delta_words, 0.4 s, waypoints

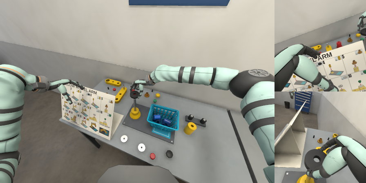R -15 396 387, -34 88 -32, -69 0 72, 35, tips 13 8 104, 13 72 105, 5 38 53. L -297 323 312, 42 91 -5, -11 0 -99, 81, tips 13 10 103, 18 -89 104, 3 -90 105. Base. Head 2 40. Camera 632, 0 70 72, 100 0 0

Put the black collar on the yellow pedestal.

R right 2 down 96 near 3 tipnear 1 close 15t500512499i501488499m500500500 L right 0i500500500 B500500500
